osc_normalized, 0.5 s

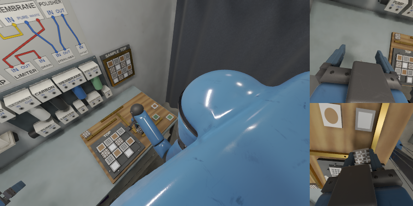R 415 -267 69, 0 0 -100, -96 -29 0, 47. L 491 330 269, 60 0 -80, 0 -100 0, 94. Base. Camera 82 -56 820, 43 -46 -77, -73 -68 0

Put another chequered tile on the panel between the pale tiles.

[-0.199, 0.701, -0.001, 0.001, 0.002, -0.248, 0.21, 0.000, 0.000, 0.000, 0.000, 0.000, 0.000, -1.00, 0.000, 0.000, 0.000]
